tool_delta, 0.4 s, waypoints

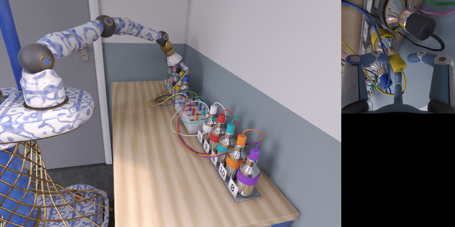R 98 406 1264, 54 84 7, 83 -54 13, 44, tips 0 -28 131, 26 15 133, -27 16 133. Base. Camera 559, 3 47 88, 100 -6 0

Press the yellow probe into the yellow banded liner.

R499501492500500500503t500495503i500499500m499501500 B500500500
